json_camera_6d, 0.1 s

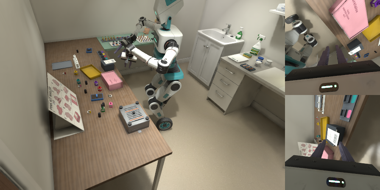R -274 -434 1785, -68 73 -4, 45 46 76, 56. L -137 -267 1521, -18 35 92, -97 -19 -12, 27. Base. Camera 953, 5 -77 -64
{"right": {"position": [-0.274, -0.434, 1.785], "rotation": [-0.579, -0.500, 0.644, 0.451, 0.462, 0.764], "gripper": 0.056}, "left": {"position": [-0.137, -0.267, 1.521], "rotation": [-0.133, 0.918, -0.373, -0.975, -0.189, -0.118], "gripper": 0.027}, "base": [0.000, 0.000, 0.000]}

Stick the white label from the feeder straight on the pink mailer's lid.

{"right": {"position": [-0.276, -0.425, 1.791], "rotation": [-0.572, -0.503, 0.648, 0.453, 0.465, 0.761], "gripper": 0.056}, "left": {"position": [-0.137, -0.266, 1.521], "rotation": [-0.133, 0.918, -0.373, -0.975, -0.189, -0.118], "gripper": 0.027}, "base": [0.000, 0.000, 0.000]}
